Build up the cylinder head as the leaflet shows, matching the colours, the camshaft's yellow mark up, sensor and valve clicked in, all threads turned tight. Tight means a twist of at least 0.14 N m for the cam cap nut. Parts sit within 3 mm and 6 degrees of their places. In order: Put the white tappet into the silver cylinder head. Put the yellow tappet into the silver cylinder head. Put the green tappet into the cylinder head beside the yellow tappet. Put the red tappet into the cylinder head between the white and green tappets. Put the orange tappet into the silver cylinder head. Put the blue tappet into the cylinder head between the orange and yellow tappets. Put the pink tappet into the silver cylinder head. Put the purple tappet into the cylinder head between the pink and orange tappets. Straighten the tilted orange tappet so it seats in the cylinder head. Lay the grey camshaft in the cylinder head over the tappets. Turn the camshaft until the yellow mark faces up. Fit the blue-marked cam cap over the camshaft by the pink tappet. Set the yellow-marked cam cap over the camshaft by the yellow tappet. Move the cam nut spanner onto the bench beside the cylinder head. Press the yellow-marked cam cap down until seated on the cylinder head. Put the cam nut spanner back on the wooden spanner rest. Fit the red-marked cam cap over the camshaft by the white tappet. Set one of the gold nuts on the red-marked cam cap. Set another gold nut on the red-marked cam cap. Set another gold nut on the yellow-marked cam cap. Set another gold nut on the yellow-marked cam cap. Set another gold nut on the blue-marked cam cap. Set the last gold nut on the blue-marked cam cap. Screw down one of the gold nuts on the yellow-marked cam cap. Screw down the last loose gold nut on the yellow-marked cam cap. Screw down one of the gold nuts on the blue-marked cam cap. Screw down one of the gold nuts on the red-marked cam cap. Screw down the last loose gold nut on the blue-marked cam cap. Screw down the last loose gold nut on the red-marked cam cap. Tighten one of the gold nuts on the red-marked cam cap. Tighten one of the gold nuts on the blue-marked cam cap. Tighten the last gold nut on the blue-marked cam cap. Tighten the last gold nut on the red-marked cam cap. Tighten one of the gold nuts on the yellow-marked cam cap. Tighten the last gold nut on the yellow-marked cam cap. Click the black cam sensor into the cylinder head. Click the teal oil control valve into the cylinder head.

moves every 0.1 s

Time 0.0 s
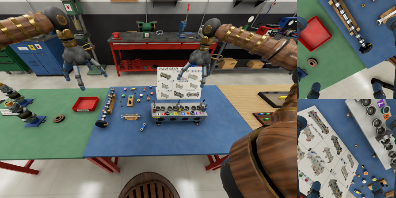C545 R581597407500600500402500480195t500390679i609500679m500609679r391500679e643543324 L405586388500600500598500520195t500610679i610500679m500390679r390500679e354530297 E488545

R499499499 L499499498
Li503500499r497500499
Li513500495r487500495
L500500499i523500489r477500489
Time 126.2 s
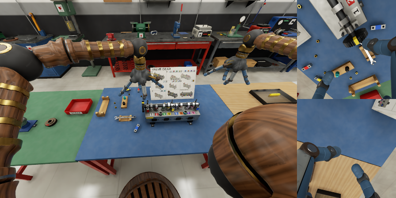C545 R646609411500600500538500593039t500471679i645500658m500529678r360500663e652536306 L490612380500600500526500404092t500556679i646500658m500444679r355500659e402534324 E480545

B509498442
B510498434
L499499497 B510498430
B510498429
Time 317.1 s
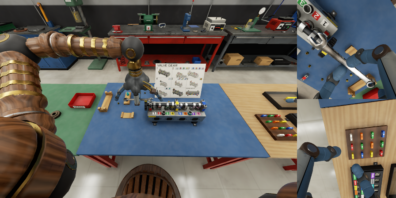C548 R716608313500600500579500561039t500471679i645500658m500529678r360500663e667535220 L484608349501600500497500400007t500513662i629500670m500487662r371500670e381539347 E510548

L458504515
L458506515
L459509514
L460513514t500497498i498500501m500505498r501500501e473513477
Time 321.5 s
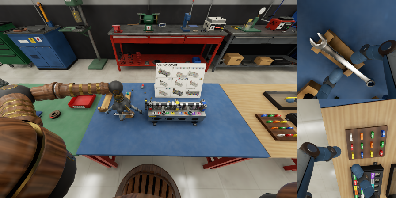C548 R716607313500600500579500561039t500471679i645500658m500529678r360500663e667534220 L453667363500600500498500400029t500525662i645500658m500476663r356500660e356579328 E510548

Lr497500497
hold
L499498499r498500498
L499496499
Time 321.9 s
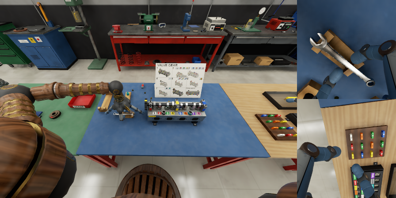C548 R716607313500600500579500561039t500471679i645500658m500529678r360500663e667534220 L453667363500600500498500400029t500525662i645500659m500476663r357500660e356579327 E510548

L499493500
L499491500
L499489499e499491501
L498487499
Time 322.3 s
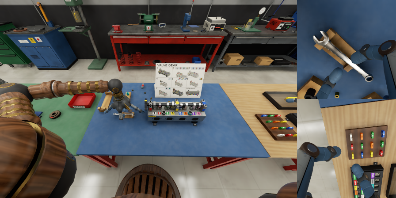C548 R716608313500600500579500561039t500471679i645500658m500529678r360500663e667535220 L453663363500600500498500400029t500525662i645500659m500476663r356500659e356577327 E510548

L492489500
L486492500
L479491500
L476489500
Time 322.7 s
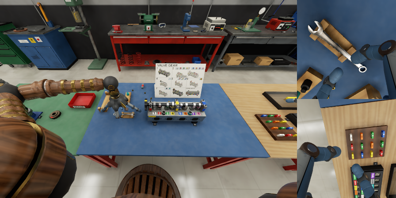C548 R716608313500600500579500561039t500471679i645500658m500529678r360500663e667535220 L446659363500600500498500400029t500525662i645500659m500476663r356500659e352574323 E510548

L478490500
L483493500
L490496499
Le501495501
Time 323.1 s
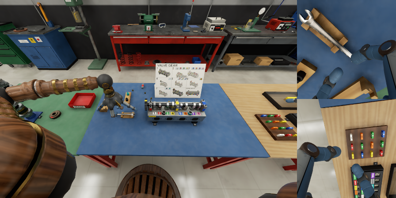C548 R716608313500600500579500561039t500471679i645500658m500529678r360500663e668535220 L441656363500600500498500400029t500525662i645500659m500476663r356500659e348572317 E510548

hold
hold
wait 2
Lt500503503m500496502
Lt500521514m500478513
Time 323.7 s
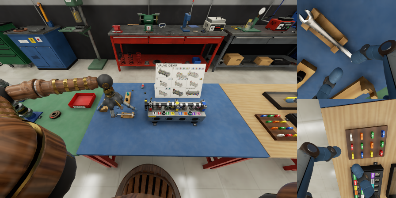C548 R716608313500600500579500561039t500471679i645500658m500529678r360500663e667535220 L441656363500600500498500400031t500525663i645500659m500475664r356500659e348571318 E510548

Lt500552520m500452519
Lt500566514m500433514
Lt500559502m501440503
Lt500536496m501459496
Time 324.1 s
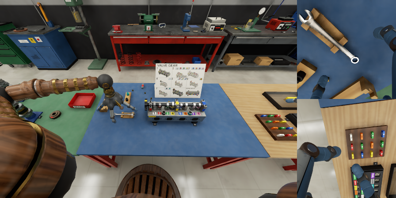C548 R716608313500600500579500561039t500471679i645500658m500529678r360500663e667535220 L441656363500600500498500400163t500593682i645500659m500410683r356500659e348571318 E510548

hold
Lm500492498
hold
hold
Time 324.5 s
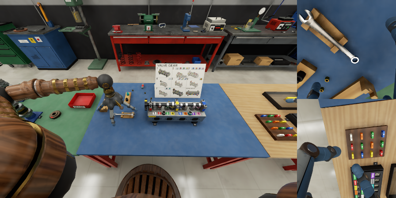C548 R716608313500600500579500561039t500471679i645500658m500529678r360500663e667535220 L441656363500600500498500400195t500610679i645500659m500391679r356500659e348571318 E510548

hold
Lt500492500m500505500r498500498
Lt500487500m500511500
Lt500488500m500512500
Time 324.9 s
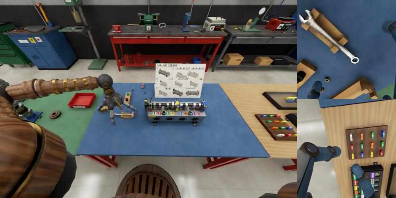C548 R716608313500600500579500561039t500471679i645500658m500529678r360500663e667535220 L441656363500600500498500400180t500599679i645500659m500399679r356500660e348571318 E510548

Lt500492500m500511500
Lt500495500m500511500
Lt500496500m500511500
Lt500495500m500511500
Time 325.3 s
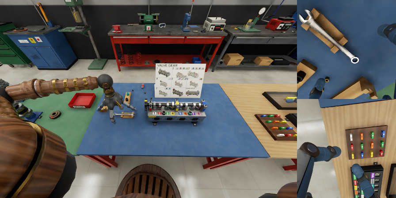C548 R716608313500600500579500561039t500471679i645500658m500529678r360500663e667535220 L441656363500600500498500400159t500592679i645500659m500413679r357500660e348571318 E510548

Lt500493500m500511500
Lt500492500m500511500
Lt500492500m500511500
Lt500492500m500512500
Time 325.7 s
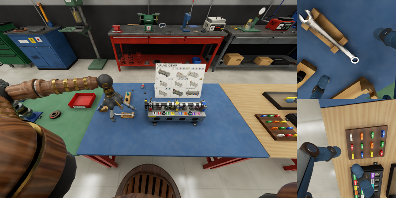C548 R716608313500600500579500561039t500471679i645500658m500529678r360500663e667535220 L441656363500600500498500400137t500582679i645500659m500426679r357500660e348571318 E510548

Lt500492500m500512500
Lt500492500m500512500
Lt500492500m500512500
Lt500492500m500512500
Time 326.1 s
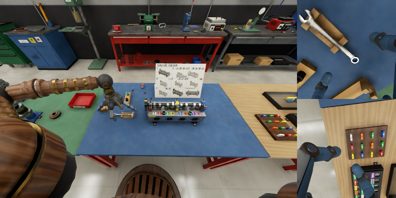C548 R716608313500600500579500561039t500471679i645500658m500529678r360500663e667535220 L441656363500600500498500400112t500572679i645500659m500440679r357500660e348571318 E510548

Lt500490500m500512500
Lt500488500m500513500
Lt500488500m500513500
Lt500487500m500513500
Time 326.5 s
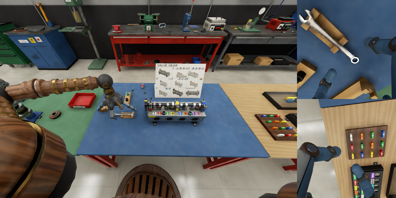C548 R716608313500600500579500561039t500471679i645500658m500529678r360500663e667535220 L441656363500600500498500400083t500558679i645500659m500455679r357500660e348571318 E510548

Lt500487499m500513499
Lt500487499m500513499
Lt500487500m500513500
Lt500488500m500512500
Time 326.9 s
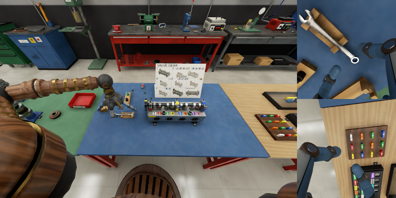C548 R716608313500600500579500561039t500471679i645500658m500529678r360500663e667535220 L441656363500600500498500400051t500541679i645500659m500470679r357500660e348571318 E510548

Lt500488500m500505500
Lt500488500m500505500
Lt500488500
Lt500499499m500505498r498500498
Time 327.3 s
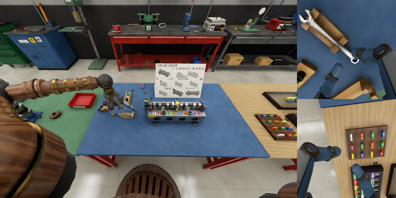C548 R716608313500600500579500561039t500471679i645500658m500529678r360500663e667535220 L441656363500600500498500400030t500526679i645500659m500476679r357500660e348571318 E510548

Lt500497498i498500501m500509496r501500500
Lt500499500i501500499m500501500r497500497
Lt500495499i501500499m500502499r497500497
Lt500494498i500500499m500505498r498500498
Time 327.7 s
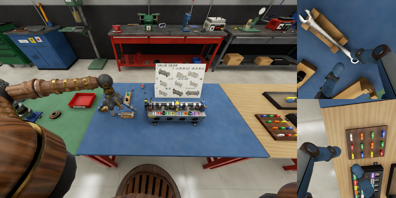C548 R716608313500600500579500561039t500471679i645500658m500529678r360500663e667535220 L441656363500600500498500400023t500524678i642500661m500481677r359500662e348571318 E510548

Lt500493497i495500504m500509495r504500503
Li492500506r506500505
Lt500504503i507500494m500492504r493500494
Lt500504503i509500493r492500493
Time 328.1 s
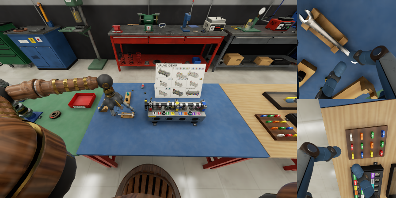C548 R716608313500600500579500561039t500471679i645500658m500529678r360500663e667535220 L441656363500600500498500400018t500521677i636500666m500484676r362500665e348571318 E510548

Lr493500494
Lr495500496
Li504500496r496500497
Lr495500496
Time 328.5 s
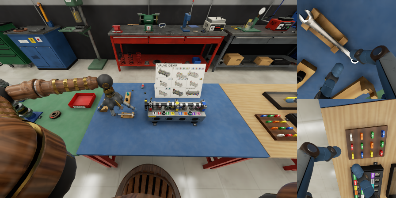C548 R716608313500600500579500561039t500471679i645500658m500529678r360500663e667535220 L441656363500600500498500400026t500523679i644500659m500478679r358500662e348571318 E510548

Lr495500495
hold
hold
Lr495500496
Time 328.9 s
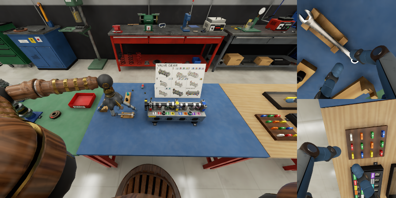C548 R716608313500600500579500561039t500471679i645500658m500529678r360500663e667535220 L441656363500600500498500400026t500523679i646500657m500478679r359500662e348571318 E510548

Lr495500496
L499502499
L498505499
L498508499
